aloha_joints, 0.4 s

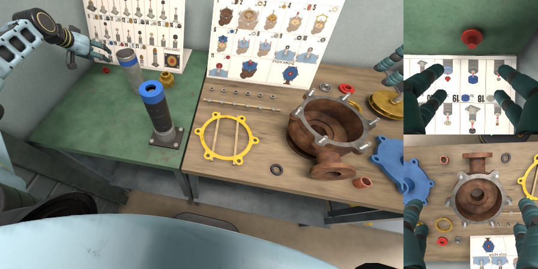R joints 136 61 -101 99 -62 115 132, 403 -298 1120, 0 0 -100, 0 100 0, 112, tips 19 -66 131, 19 66 131, -19 66 131, -19 -66 131. L joints 85 65 -86 54 99 -50 -106, 647 556 899, 64 -2 -77, 1 100 -1, 65, tips 18 41 131, 19 -40 132, -19 -40 131, -19 40 131. Torso joints 602. Base. Camera 121 15 1287, 52 11 -85, 21 -98 0
[1.483, 1.134, -1.501, 0.939, 1.732, -0.865, -1.844, 0.58, 0.018, 0.041, 0.131, 0.019, -0.040, 0.132, -0.019, -0.040, 0.131, -0.019, 0.040, 0.131, 2.377, 1.063, -1.763, 1.729, -1.085, 2.010, 2.308, 1.00, 0.019, -0.066, 0.131, 0.019, 0.066, 0.131, -0.019, 0.066, 0.131, -0.019, -0.066, 0.131, 0.602, 0.000, 0.000, 0.000]

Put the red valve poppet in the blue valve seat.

[1.456, 1.123, -1.501, 0.921, 1.733, -0.832, -1.847, 0.57, 0.018, 0.040, 0.131, 0.019, -0.040, 0.132, -0.019, -0.039, 0.131, -0.019, 0.039, 0.131, 2.377, 1.063, -1.763, 1.728, -1.085, 2.010, 2.308, 1.00, 0.019, -0.066, 0.131, 0.019, 0.066, 0.131, -0.019, 0.066, 0.131, -0.019, -0.066, 0.131, 0.602, 0.000, 0.000, 0.000]
